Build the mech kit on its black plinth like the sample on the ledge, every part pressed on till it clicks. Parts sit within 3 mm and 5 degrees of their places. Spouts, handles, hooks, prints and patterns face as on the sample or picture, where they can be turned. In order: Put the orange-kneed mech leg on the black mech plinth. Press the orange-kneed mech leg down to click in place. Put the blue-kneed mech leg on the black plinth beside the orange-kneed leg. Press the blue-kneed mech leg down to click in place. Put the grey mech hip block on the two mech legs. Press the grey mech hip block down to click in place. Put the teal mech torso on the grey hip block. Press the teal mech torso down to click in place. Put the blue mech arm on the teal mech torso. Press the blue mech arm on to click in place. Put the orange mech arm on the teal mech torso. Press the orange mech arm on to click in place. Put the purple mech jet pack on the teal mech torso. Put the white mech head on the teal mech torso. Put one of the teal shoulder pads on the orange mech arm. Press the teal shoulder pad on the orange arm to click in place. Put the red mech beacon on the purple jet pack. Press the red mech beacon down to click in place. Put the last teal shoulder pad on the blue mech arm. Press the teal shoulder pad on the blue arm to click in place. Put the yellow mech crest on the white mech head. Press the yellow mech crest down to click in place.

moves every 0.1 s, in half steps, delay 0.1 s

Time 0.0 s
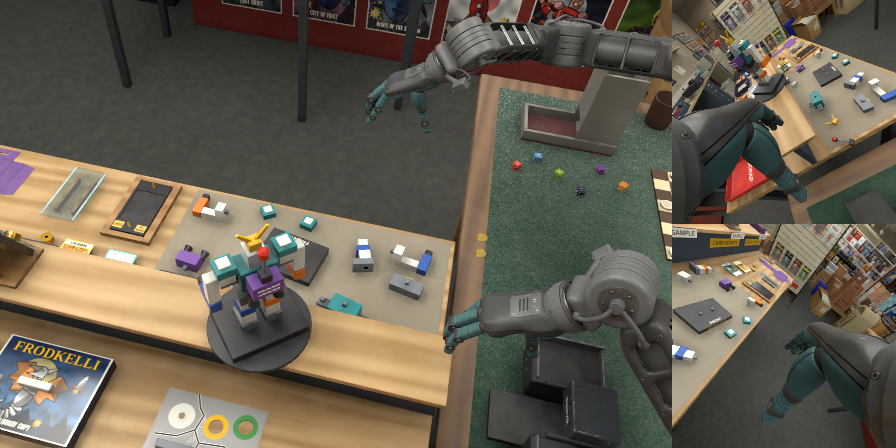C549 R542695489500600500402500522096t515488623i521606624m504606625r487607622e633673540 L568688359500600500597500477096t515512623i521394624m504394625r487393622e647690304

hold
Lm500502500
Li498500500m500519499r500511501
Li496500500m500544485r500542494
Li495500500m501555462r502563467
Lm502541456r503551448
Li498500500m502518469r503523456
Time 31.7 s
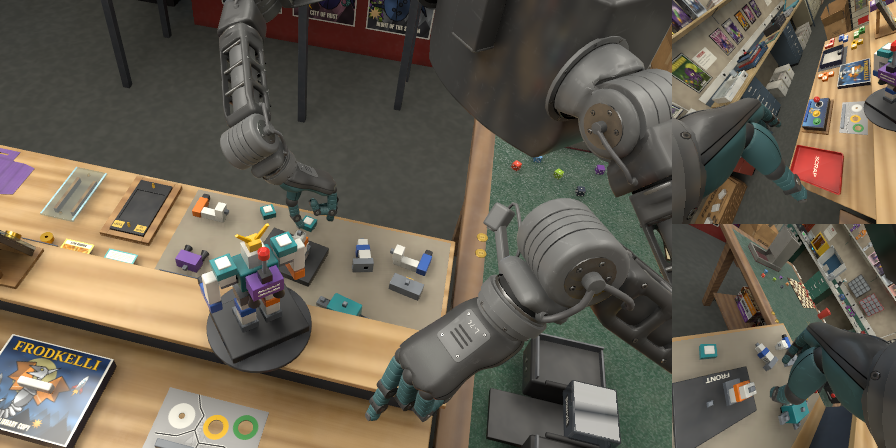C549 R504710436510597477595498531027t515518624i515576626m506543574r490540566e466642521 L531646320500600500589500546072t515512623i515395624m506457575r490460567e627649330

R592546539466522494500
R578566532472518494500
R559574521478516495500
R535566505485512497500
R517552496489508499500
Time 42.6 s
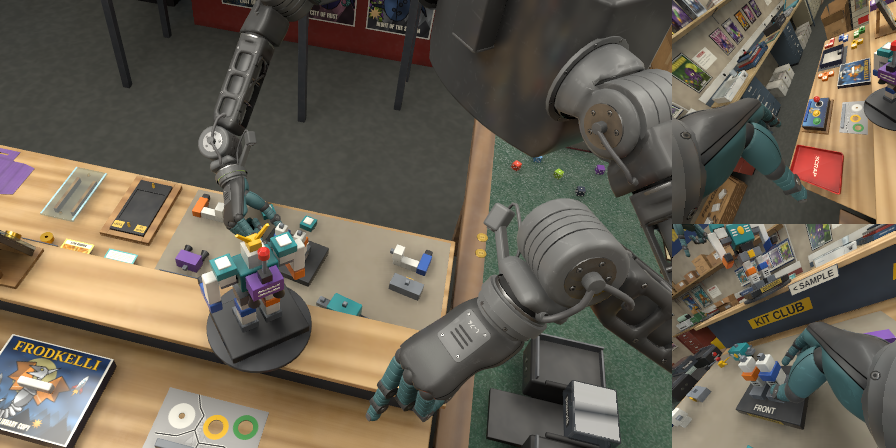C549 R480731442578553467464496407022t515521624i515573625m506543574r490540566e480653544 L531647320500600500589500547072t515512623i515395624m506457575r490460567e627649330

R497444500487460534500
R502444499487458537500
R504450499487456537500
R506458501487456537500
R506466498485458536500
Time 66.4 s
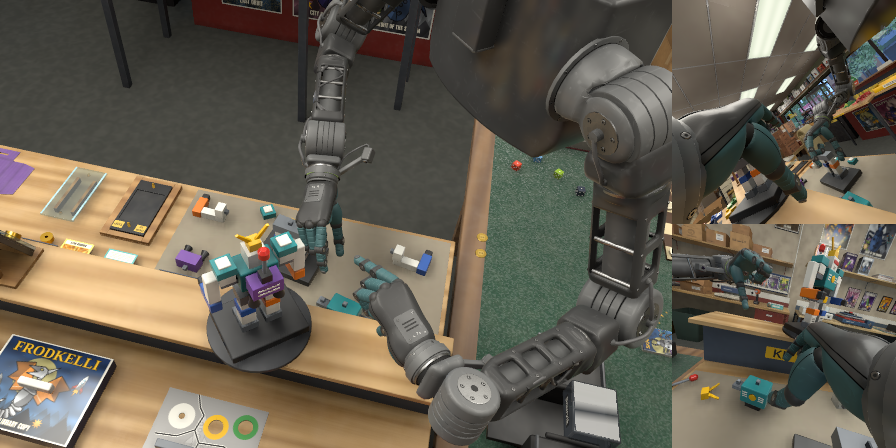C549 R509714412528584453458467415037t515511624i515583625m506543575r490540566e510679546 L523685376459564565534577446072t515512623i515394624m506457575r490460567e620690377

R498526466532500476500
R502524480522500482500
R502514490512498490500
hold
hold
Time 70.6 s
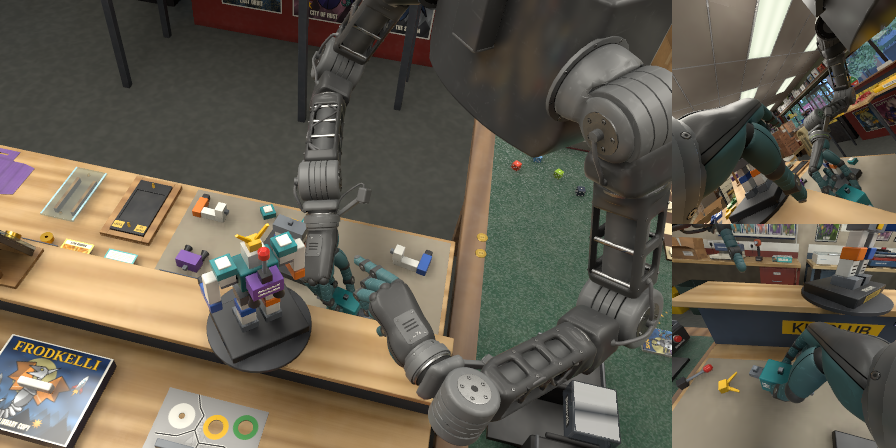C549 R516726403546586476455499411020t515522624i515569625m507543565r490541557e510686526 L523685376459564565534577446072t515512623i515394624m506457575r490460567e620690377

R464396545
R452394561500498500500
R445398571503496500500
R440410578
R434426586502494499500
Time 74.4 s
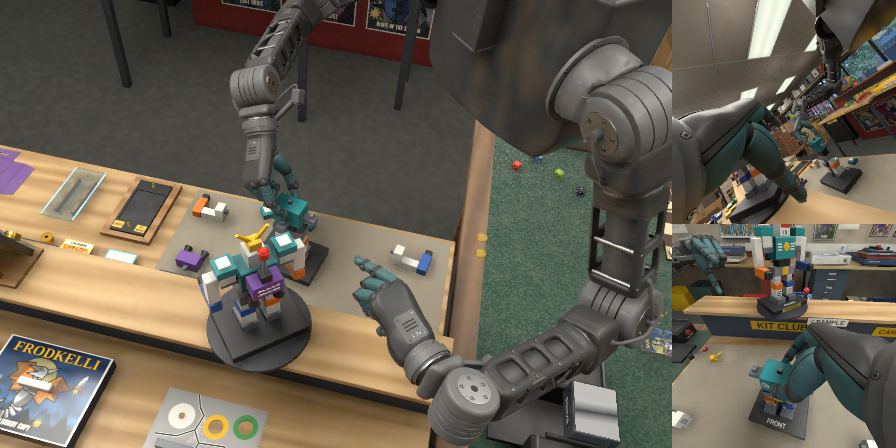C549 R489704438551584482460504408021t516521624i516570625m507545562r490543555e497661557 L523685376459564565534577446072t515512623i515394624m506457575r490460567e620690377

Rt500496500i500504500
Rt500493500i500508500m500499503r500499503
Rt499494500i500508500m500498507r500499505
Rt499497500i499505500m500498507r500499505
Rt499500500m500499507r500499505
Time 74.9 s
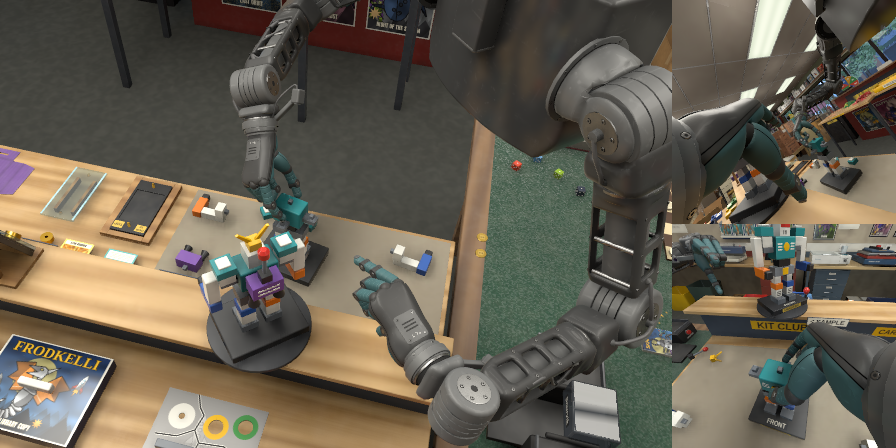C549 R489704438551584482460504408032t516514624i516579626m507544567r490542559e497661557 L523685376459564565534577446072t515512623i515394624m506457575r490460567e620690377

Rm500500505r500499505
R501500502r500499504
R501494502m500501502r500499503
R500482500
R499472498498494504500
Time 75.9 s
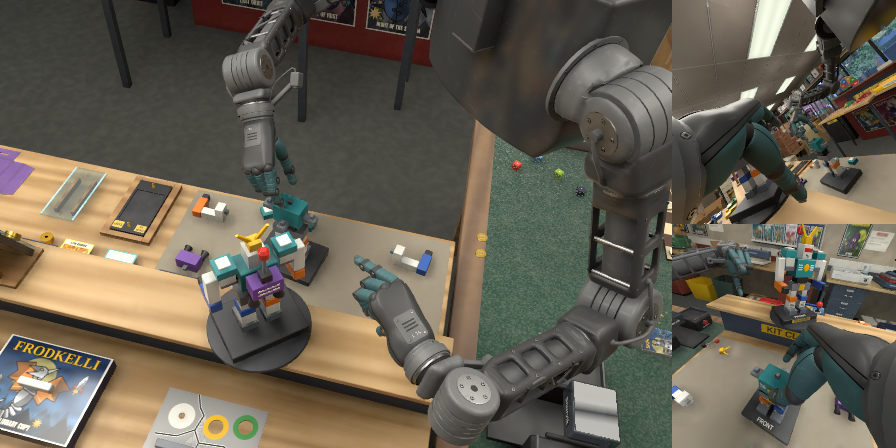C549 R488697440542590490482497402032t515515624i515579625m507544574r490540566e494658556 L523685376459564565534577446072t515512623i515394624m506457575r490460567e620690377

R496498511495450528500
R496498511494450528500
R496498511493450529500
R496498511493452526500
R496500511493454526500
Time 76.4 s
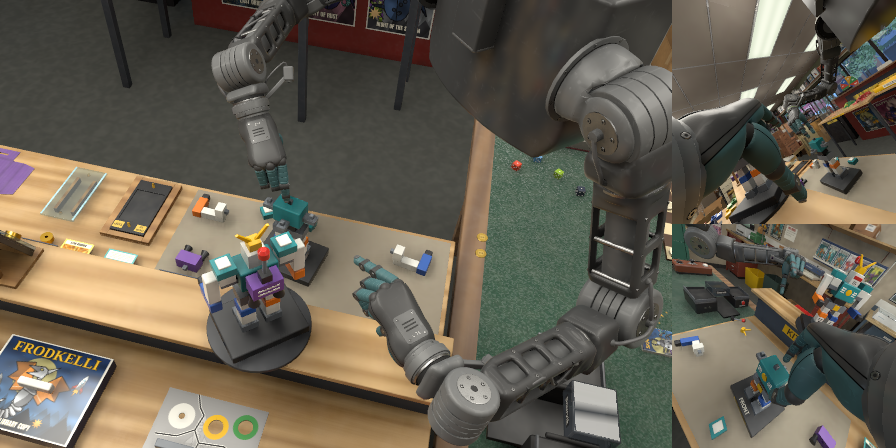C549 R486696443520598498528492404032t515515624i515579625m507544574r490540566e490657553 L523685376459564565534577446072t515512623i515394624m506457575r490460567e620690377

R496502511495456525500
R498504510497464521500
R498504504497474515500
R500504503498482510500
hold
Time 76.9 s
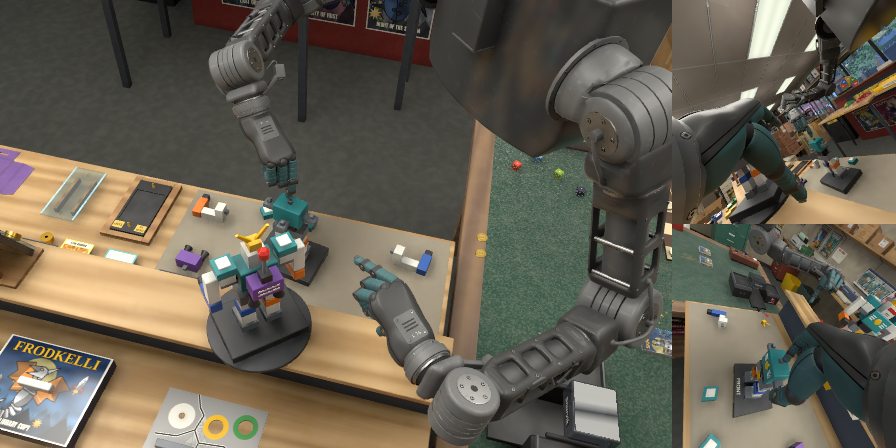C549 R485697446503600497558496418032t515515624i515579625m507544574r490540566e488657551 L523685376459564565534577446072t515512623i515394624m506457575r490460567e620690377

R500500500
hold
hold
R503502497
R505504496
R505506496
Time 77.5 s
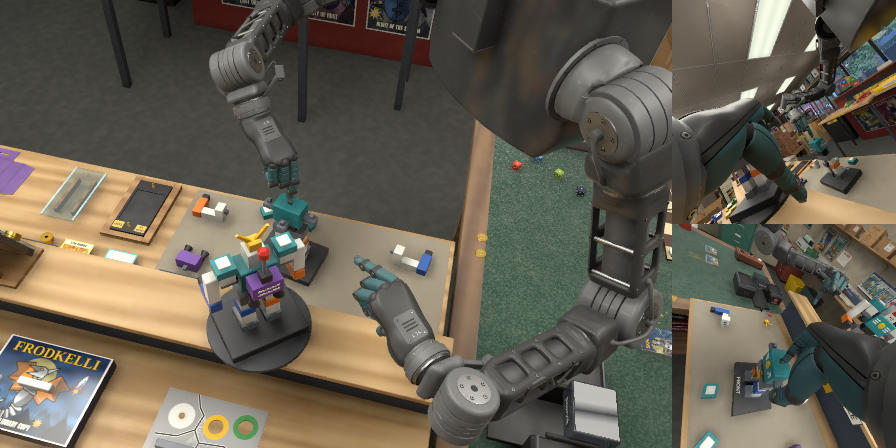C549 R485698445502600497559496420032t515515624i515579625m507544574r490540566e487657551 L523685376459564565534577446072t515512623i515394624m506457575r490460567e620690377

R502508499
R501510502
R501516504i500499500
R502522506
R502526506i501499500
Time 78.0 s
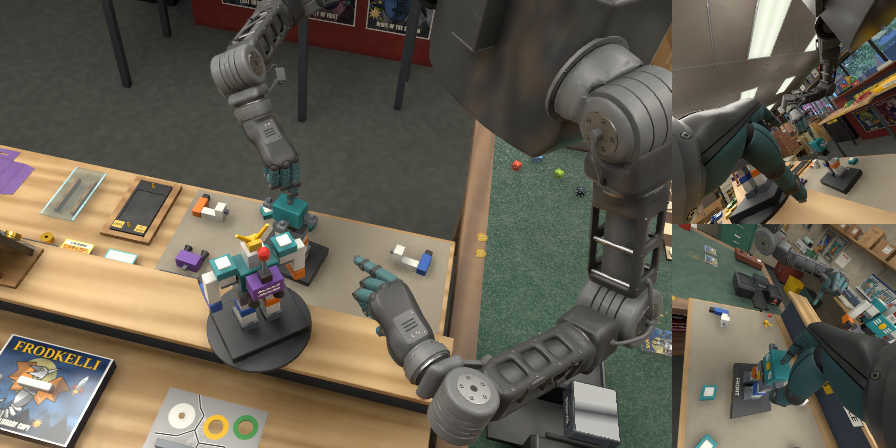C549 R485698445503600496560495420032t515515624i514579625m507544574r490540566e488658551 L523685376459564565534577446072t515512623i515394624m506457575r490460567e620690377

R502526506
hold
Ri501498501
hold
R502524506
R504530507i502498502
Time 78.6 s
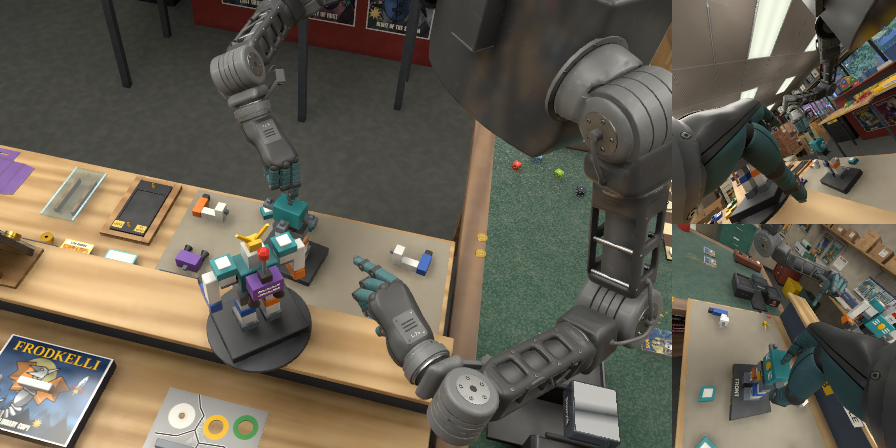C549 R485699445503600494559493420032t515515624i514580625m507544574r490540566e489658551 L523685376459564565534577446072t515512623i515394624m506457575r490460567e620690377

R505536509
R505542512
R506548513i501498501
hold
R507548512i502496501
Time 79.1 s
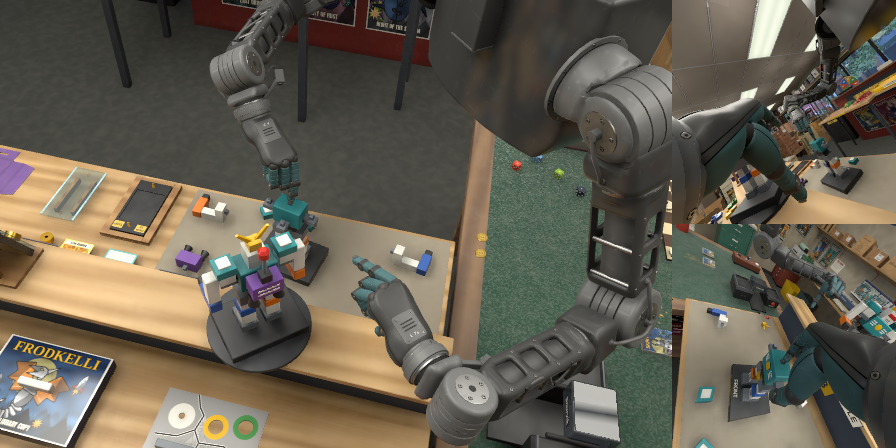C549 R485699445504600491559491420033t515515624i514581625m507544574r490540566e489657553 L523685376459564565534577446072t515512623i515394624m506457575r490460567e620690377

hold
hold
R507534505i503495502
R506522501i503494502
R505508496
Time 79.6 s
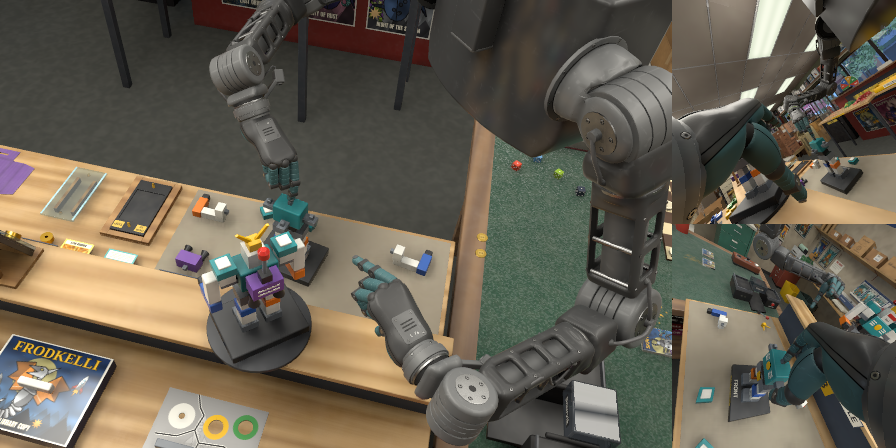C549 R485699445504600492559491420032t515515624i515580626m507544574r490540566e489657553 L523685376459564565534577446072t515512623i515394624m506457575r490460567e620690377

R503494497
R503482497i501497500
R500472497
R499478498i499503499
Ri498504499
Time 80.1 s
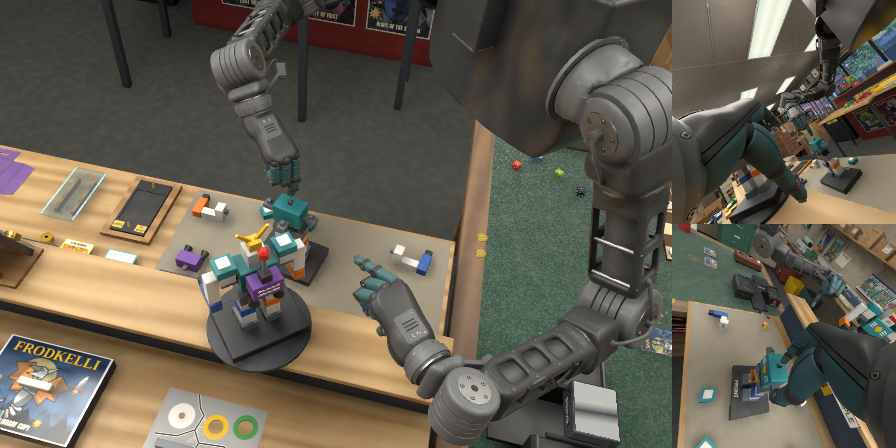C549 R486695444502600497559496420030t515515624i517575627m507544574r490540566e487657550 L523685376459564565534577446072t515512623i515394624m506457575r490460567e620690377

hold
hold
R507504499501510492500t500501500i500498500
R517504499503520482500t500506499i500493499
R531492500504528471500t500501500i500499500
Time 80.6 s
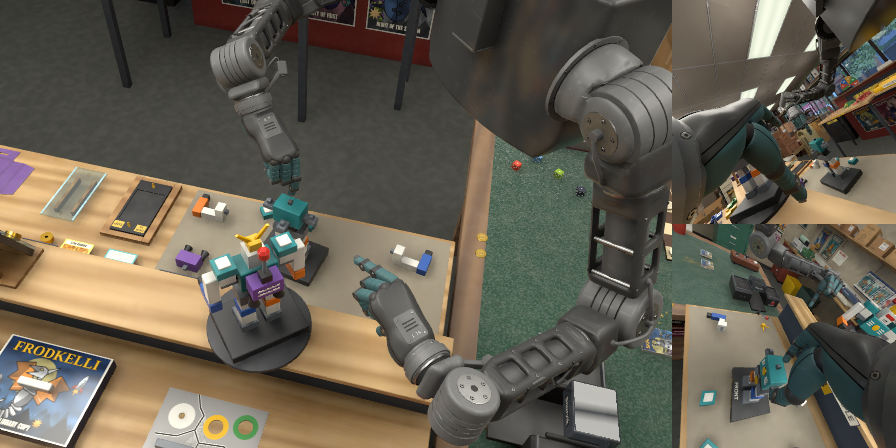C549 R487695444506600497556494417031t515515624i515577626m507544574r490540566e487657550 L523685376459564565534577446072t515512623i515394624m506457575r490460567e620690377

R543474501503534466500t500501500i500501500
R549458503503538463500i500502500
R552452504505540462500
R557468503507542461500
R562494503505542459500
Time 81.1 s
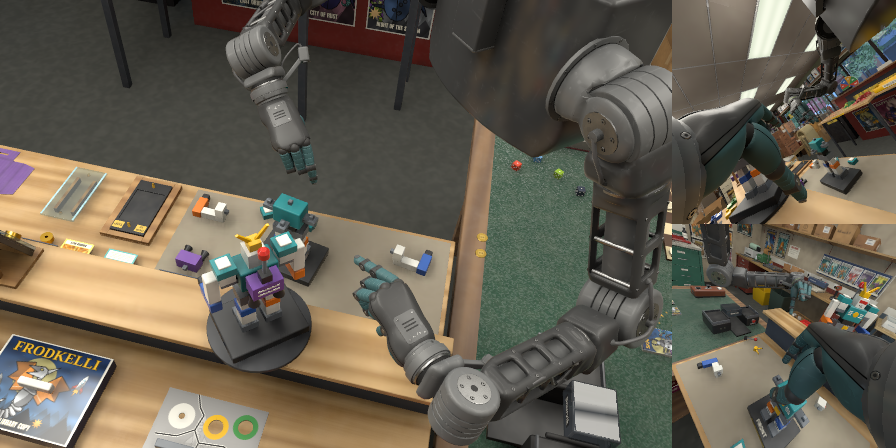C549 R500686445535593495523486404028t515517624i515576625m507544574r490540566e491655556 L523685376459564565534577446072t515512623i515394624m506457575r490460567e620690377

R566530505505540462500
R568560506505536465500
R565586503504532468500
R559600503504530471500
R555610504502528475500
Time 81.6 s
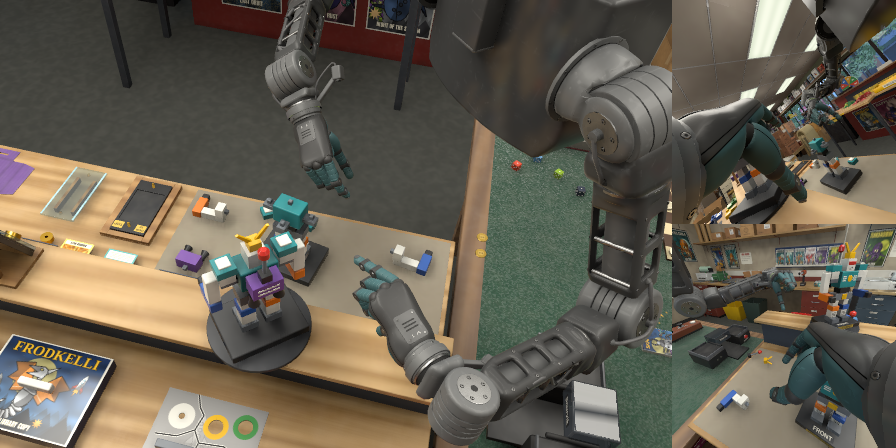C549 R517698445560578484486490401028t515517624i515576625m507544574r490540566e500654565 L523685376459564565534577446072t515512623i515394624m506457575r490460567e620690377

R552612504502524477500
R550606500502520480500
R546594496503518482500
R539570494504516486500
R531548493502512490500
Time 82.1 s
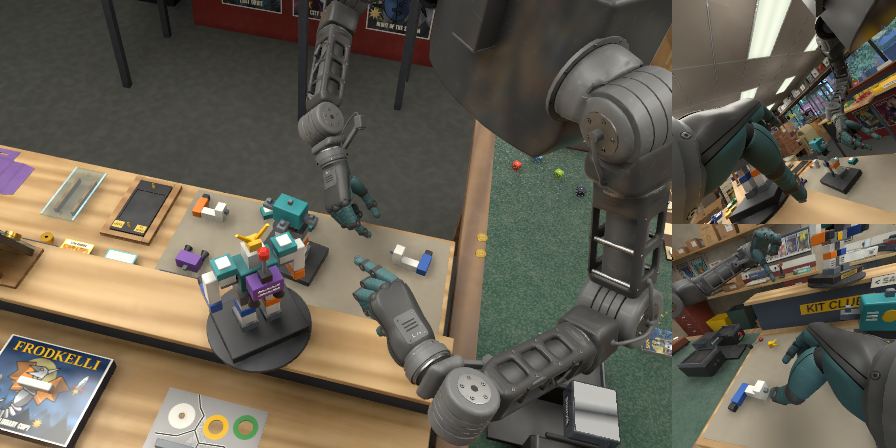C549 R531724445570566472465497406028t515517624i515576625m507544574r490540566e513663566 L523685376459564565534577446072t515512623i515394624m506457575r490460567e620690377

R516524494
R504508499502502499500
hold
R498500501
R502502499
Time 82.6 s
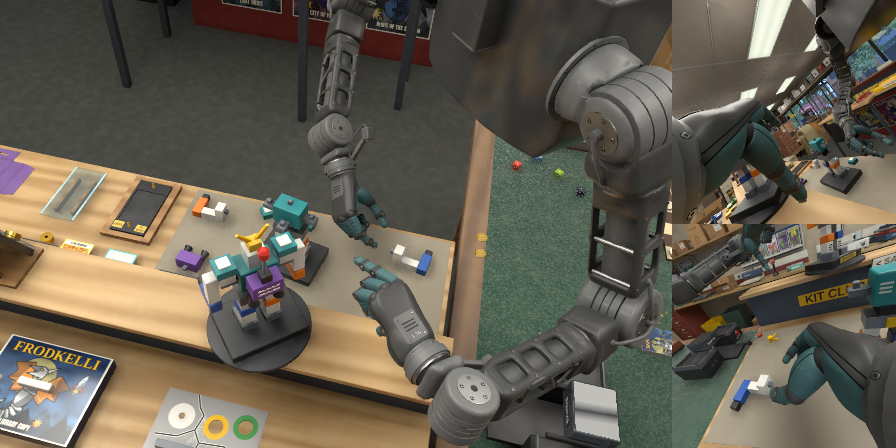C549 R534728444571564470461500408028t515517624i515576625m507544574r490540566e517667565 L523685376459564565534577446072t515512623i515394624m506457575r490460567e620690377

R509508495
R519518492
R529526489
R534528488
R531528487
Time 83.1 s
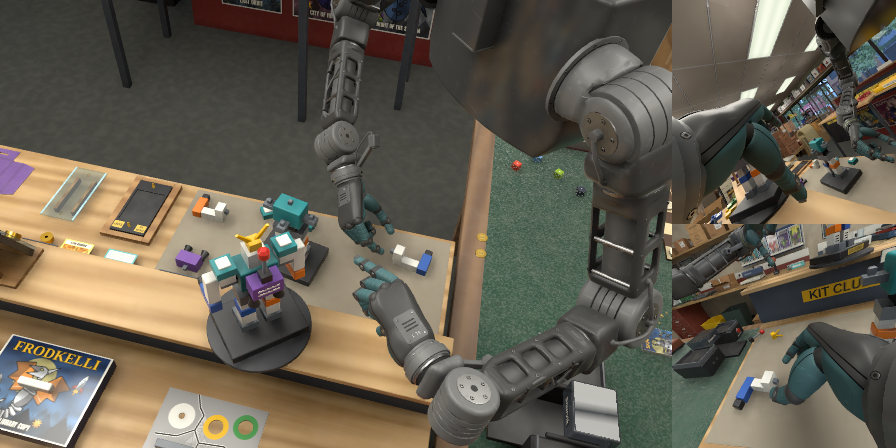C549 R538732442571564470462500408028t515517624i515576625m507544574r490540566e519669563 L523685376459564565534577446072t515512623i515394624m506457575r490460567e620690377

R529526489
R524522491
R516514494
R507506496
R502502499
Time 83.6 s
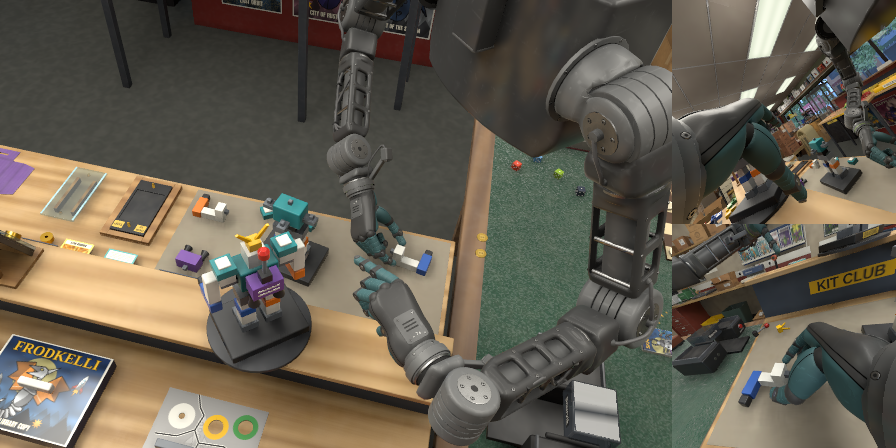C549 R544737440571564470461500408028t515517624i515576625m507544574r490540566e523674560 L523685376459564565534577446072t515512623i515394624m506457575r490460567e620690377

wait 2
Rt500505500i500495500
hold
Rt500505500
Rt500504500i500495500
Rt500504500
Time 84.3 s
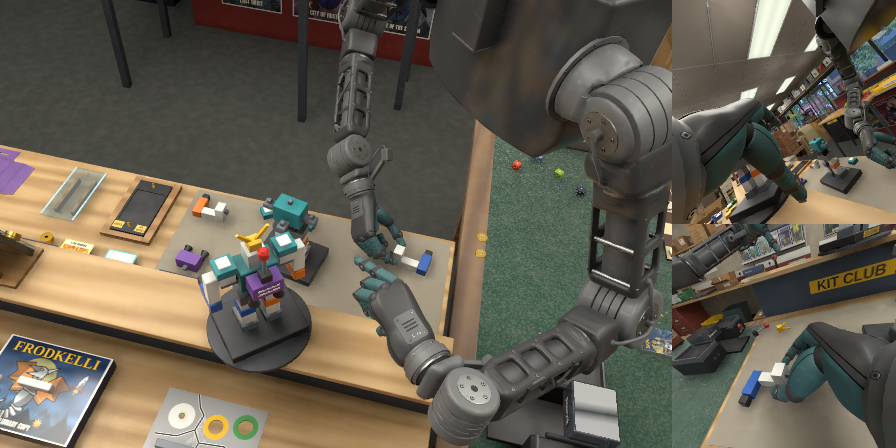C549 R544737440571564470461500408021t515521624i515572625m507544574r490540566e523674560 L523685376459564565534577446072t515512623i515394624m506457575r490460567e620690377

Rt500504500i500495500
Rt500504500i500495500
Rt500504500i500495500
Rt500504500i500495500
Rt499504500i500495500
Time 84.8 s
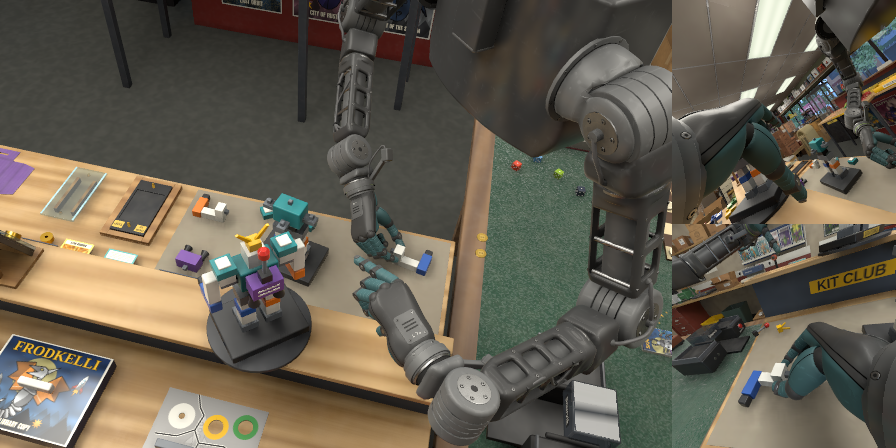C549 R544737440571564470461500408012t515527624i515565625m507544574r490540566e523674560 L523685376459564565534577446072t515512623i515394624m506457575r490460567e620690377

Rt500505499i501494499
Rt501511497i502489496m500500497r500500497
Rt502517495i503484494
Rm500500497r500500497
Rt501518495i502483495m500500497r500500497
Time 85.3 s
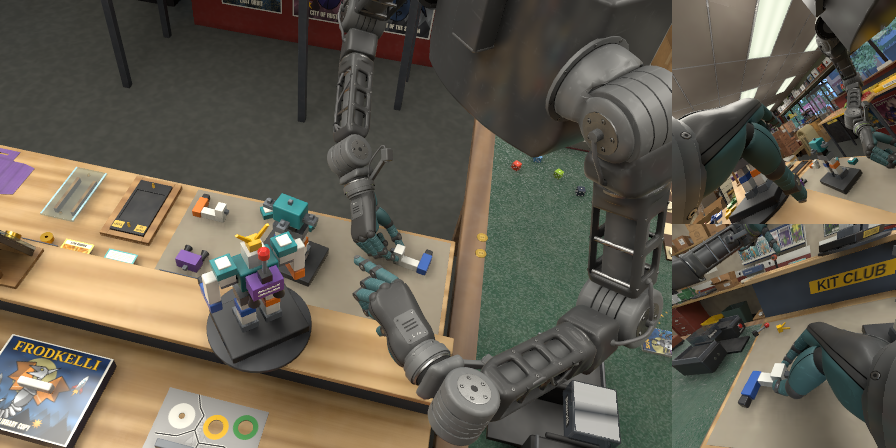C549 R544737440571564470461500408010t515529624i516562625m507544572r490540564e523674560 L523685376459564565534577446072t515512623i515394624m506457575r490460567e620690377

Rm500500497
Rm500500497r500500497
hold
Ri503483494m500500497r500501497
R500494500
R500482500
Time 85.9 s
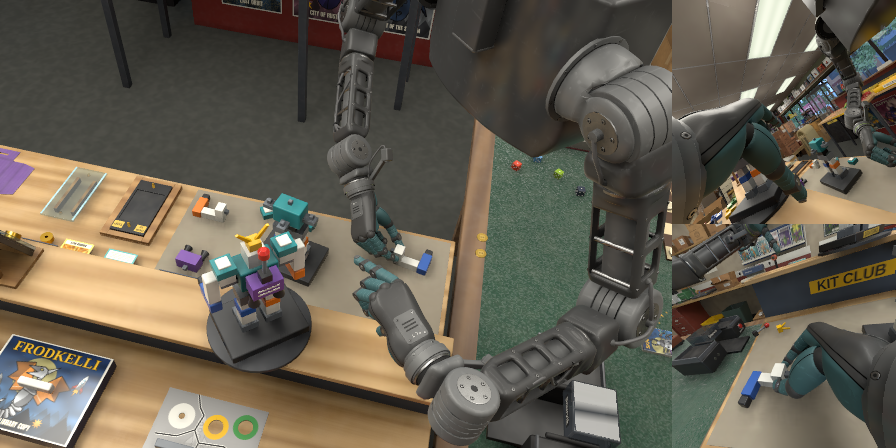C549 R544737440571564470461500408009t515529624i515562626m507544567r490541559e523674560 L523685376459564565534577446072t515512623i515394624m506457575r490460567e620690377

R496462498497504497500t502518495m500500497r500501498
R492440494497510490500
R484432487493522479500
R479434481490534466500
R474438478487540459500
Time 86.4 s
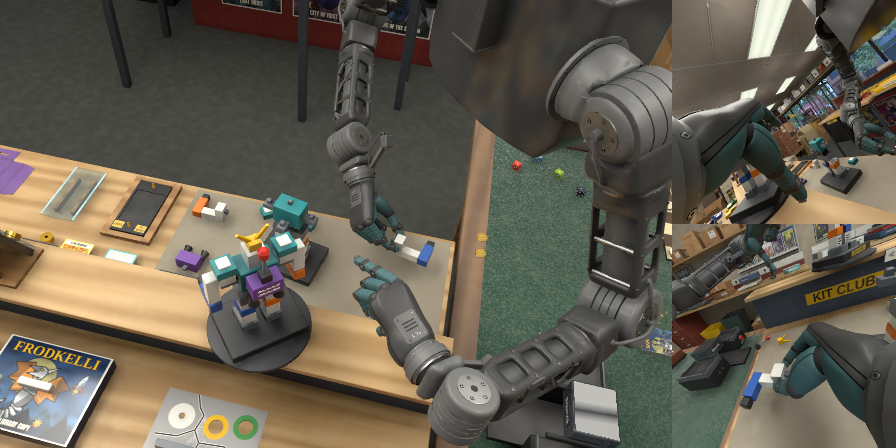C549 R543726438572559463454501411009t515529625i515562626m507544563r490542556e524671563 L523685376459564565534577446072t515512623i515394624m506457575r490460567e620690377

R469440479486540455500
R466442481486540455500
R463444484485538453500
R462444485483536452500
R462444485483536452500
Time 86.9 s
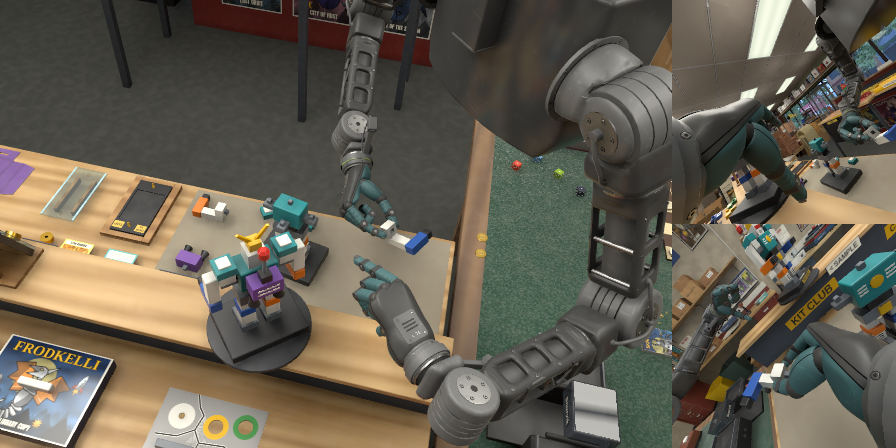C549 R534709432570523433429515431009t515529625i515562626m507544563r490542556e529669566 L523685376459564565534577446072t515512623i515394624m506457575r490460567e620690377

R461446488483536452500
R460448492482534450500
R459452495481532448500
R458454496481530448500
R457458499478530448500
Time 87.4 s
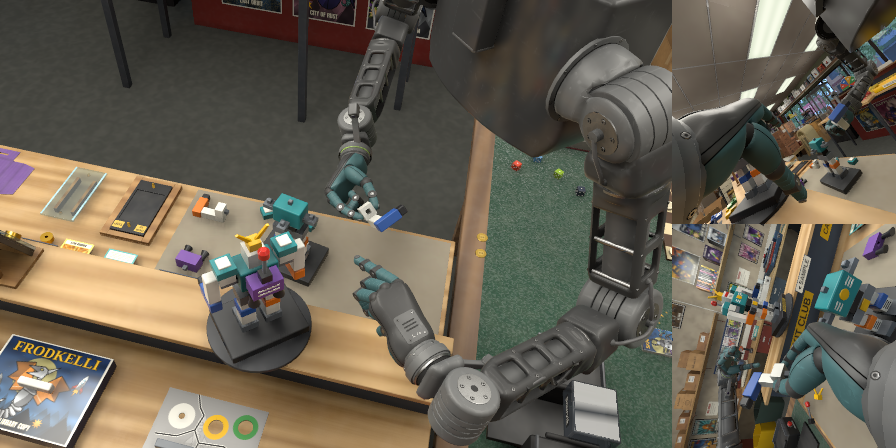C549 R523694428548484414423540450009t515529625i515562626m507544563r490542556e546671565 L523685376459564565534577446072t515512623i515394624m506457575r490460567e620690377

R456460500478530448500
R460464502476528449500t503518494m500501500r499501500
R459466503476526449500
R460470505475526448500
R460472508475526448500
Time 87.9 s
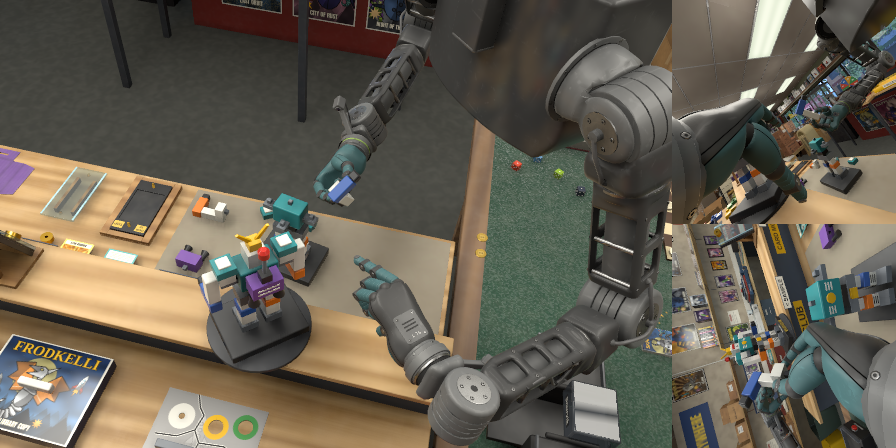C549 R510682428510453412437565458009t516529624i515562626m507545563r489543556e562674559 L523685376459564565534577446072t515512623i515394624m506457575r490460567e620690377

R461478509472526448500
R462480508471526449500
R465484508471526449500
R465486511471524449500
R465490511471524449500
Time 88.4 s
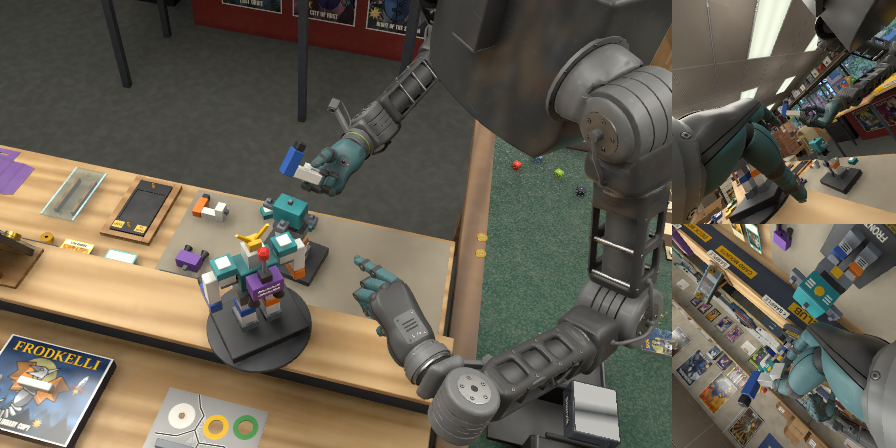C549 R498676431465439429461578452010t516529624i515563626m507545563r489543556e576674549 L523685376459564565534577446072t515512623i515394624m506457575r490460567e620690377

R468492511469524450500
R469496510468524451500
R471498511468524451500e532500458
R473500512468524451500e520502465
R473502512468524451500e513504469
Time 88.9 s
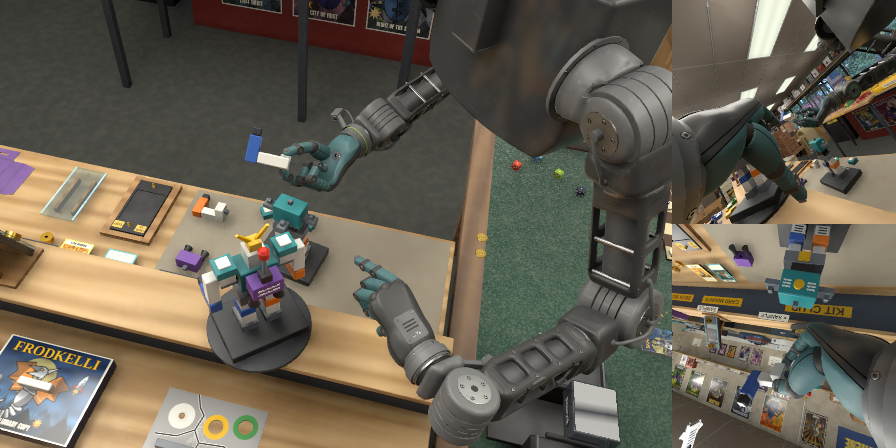C549 R488675435426448457485575436010t516529624i515563626m507545563r489543556e587674538 L523685376459564565534577446072t515512623i515394624m506457575r490460567e620690377

R476506512465526451500e507508468
R479508509465526451500e498512473
R479510509465526454500e491516476
R481510508465526454500e483520480
R485514507465526454500e476524484
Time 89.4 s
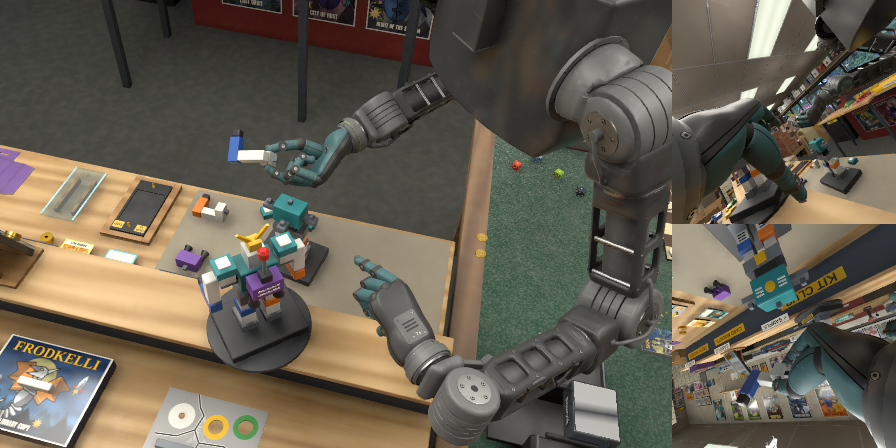C549 R481678439403478488497556417010t516529624i515563626m507545563r489543556e588677530 L523685376459564565534577446072t515512623i515394624m506457575r490460567e620690377

R487516506465526454500e469526484
R488518505465528454500e466526484
R491518505465530454500e460526483
R493522504466530456500e459526485
R494526502464530457500e457526486
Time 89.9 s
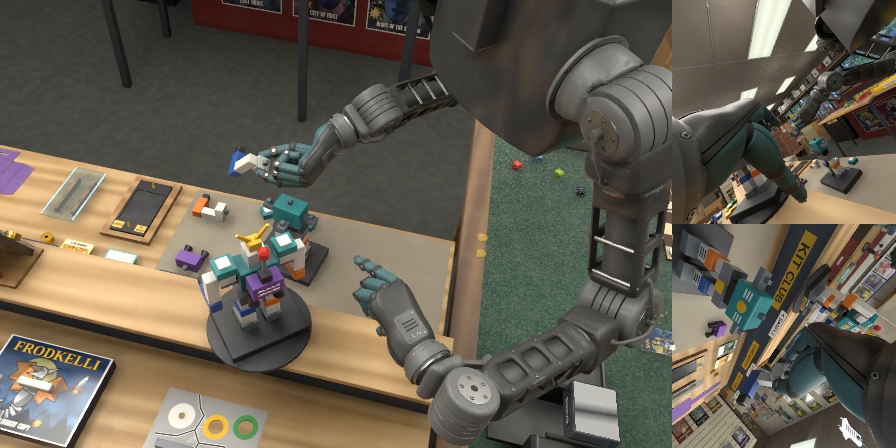C549 R477684442403519514493529405010t516529624i515563626m507545563r489543556e580683526 L523685376459564565534577446072t515512623i515394624m506457575r490460567e620689377

R498530501464530457500e456524487
R501532502466532456500t501517495e454522489
R504536502470532457500e457518492
R506538501473530460500e465514495
R508536501476524468500e481508495
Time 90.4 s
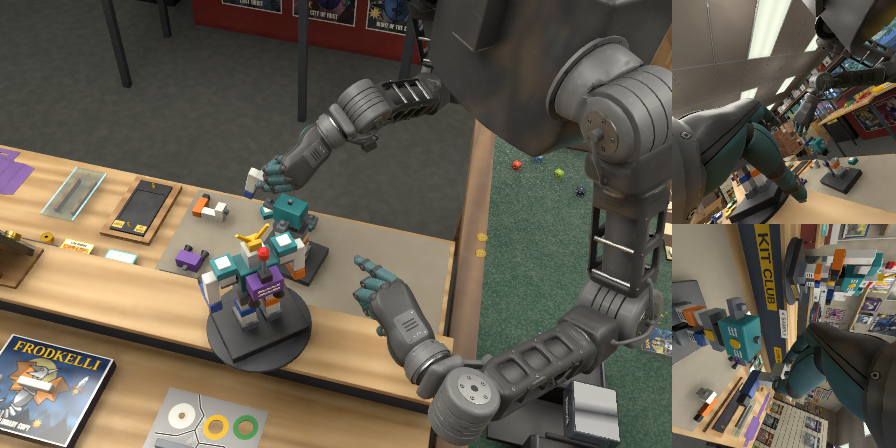C549 R478693443424560526473507404010t516529624i515563626m507545563r489543556e568689523 L523685376459564565534577446072t515512623i515394624m506457575r490460567e620689377

R507528499482520476500e500504490
R507520499490512485500e510500487
hold
R501504502499500498500
hold
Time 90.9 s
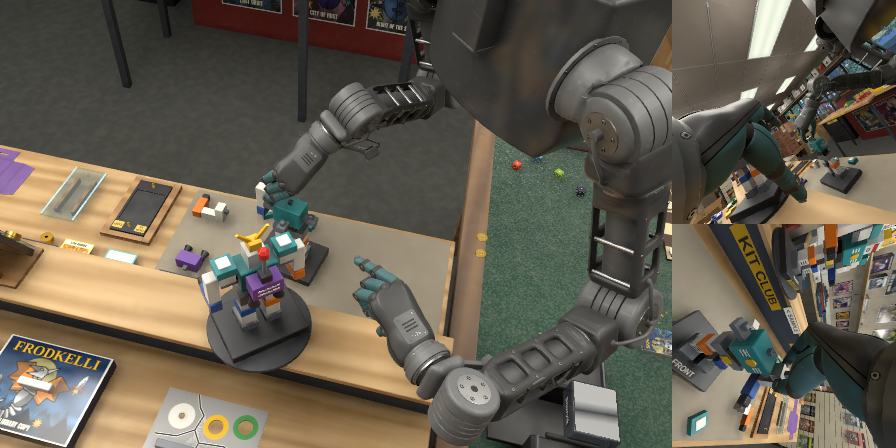C549 R481700443442577526459501409010t516529624i515563626m507545563r489543556e567690521 L523685376459564565534577446072t515512623i515394624m506457575r490460567e620690377

hold
R497498497
R495498497498498501500
R493498495498496501500
R493498495
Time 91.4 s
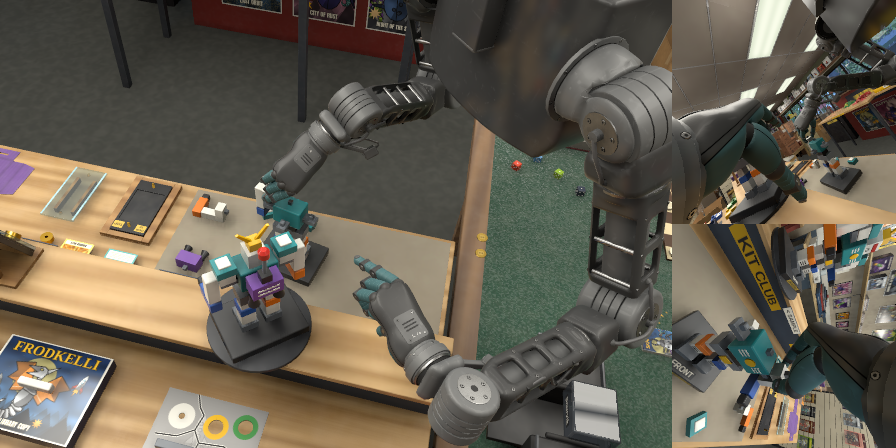C549 R480700442441577525460500408010t516529624i515563626m507545563r489543556e567690521 L523685376459564565534577446072t515512623i515394624m506457575r490460567e620690377

R496502495
R499504498
R501506502
R501506502
hold
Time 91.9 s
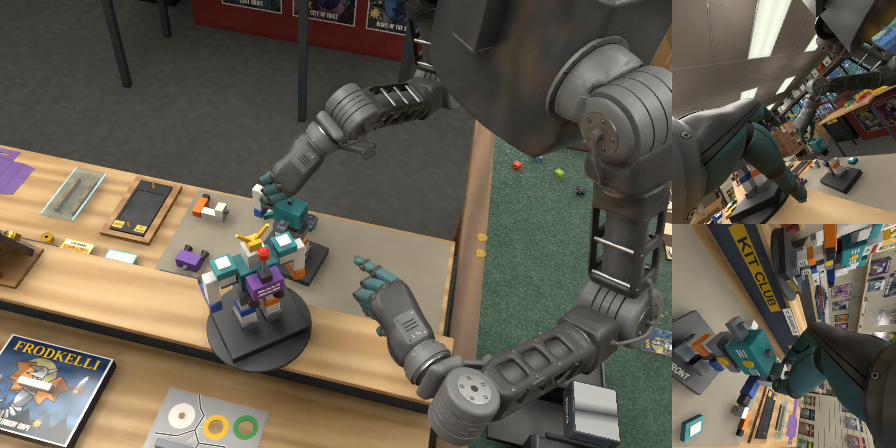C549 R479701442441577525461500408010t516529624i515563626m507545563r489543556e566690521 L523685376459564565534577446072t515512623i515394624m506457575r490460567e620690377

hold
hold
R502500499501498504500
R502502499502498506500
R502504499
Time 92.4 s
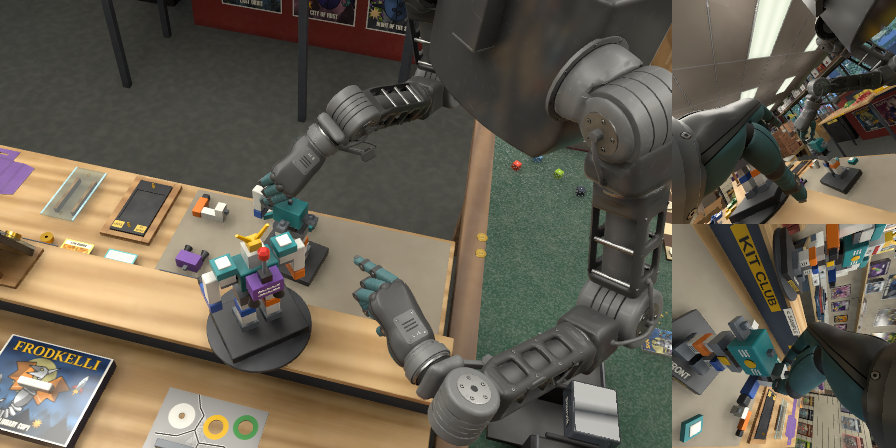C549 R479701441439575524462499407010t516529624i515563626m507545563r489543556e566690521 L523685376459564565534577446072t515512623i515394624m506457575r490460567e620690377

R500506500t500517495
R500506500
R500508500
R500510500
R500510500
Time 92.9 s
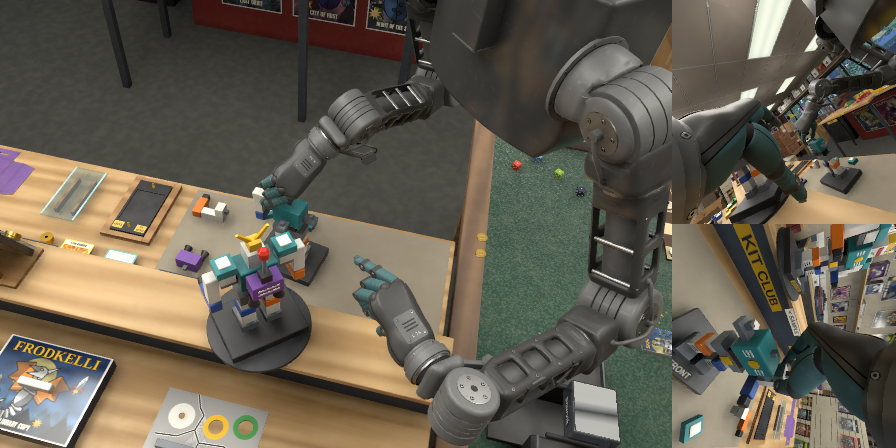C549 R479703441438575525462499407009t513529624i515563626m507545563r489543556e567690522 L523685376459564565534577446072t515512623i515394624m506457575r490460567e620690377

hold
Rt506517495
hold
hold
R501502502
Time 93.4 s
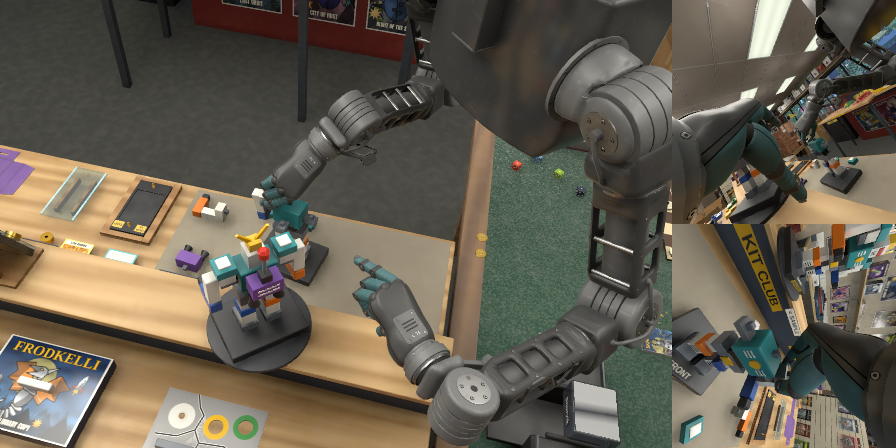C549 R479703441438575525462499408009t512529624i515562626m507545563r489543556e567690522 L523685376459564565534577446072t515512623i515394624m506457575r490460567e620690377

R501496502501500502500
R501496502496504511500
R503500500492510519500e524488514
R503506500494508515500
R502508499
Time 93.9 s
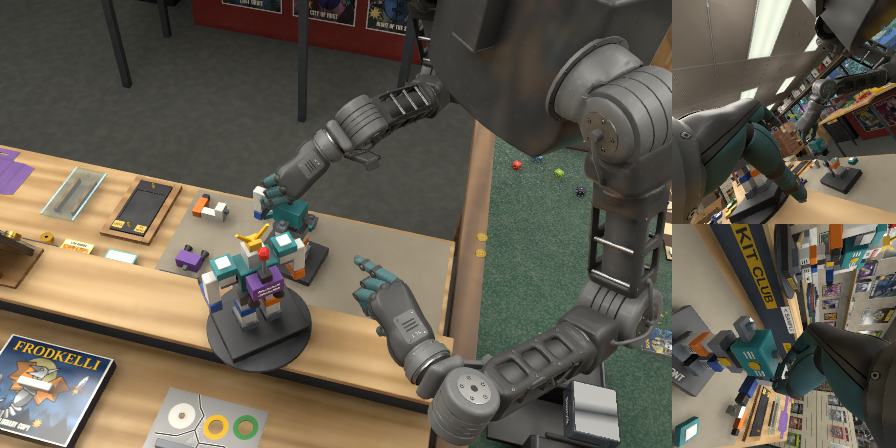C549 R480702442433570525458493409010t516529624i515562626m507545563r489543556e570689523 L523685376459564565534577446072t515512623i515394624m506457575r490460567e620690377

R499508498
R497510500
hold
hold
hold
